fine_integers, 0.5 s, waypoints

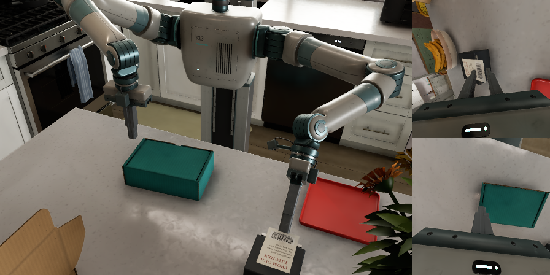R 619 -110 146, 0 0 -100, 0 100 0, 0. L 796 385 90, 70 -6 -71, -71 6 -70, 30. Base. Camera 1457 385 808, -78 -24 -58, -30 95 1
61886,-11040,14610,48,-31413,66,0,79586,38453,8962,-16920,18534,-7622,2999,0,0,0

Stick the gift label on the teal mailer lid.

61766,-11054,14708,50,-31418,58,0,81452,38221,10092,-16901,18465,-7664,728,-19,0,9
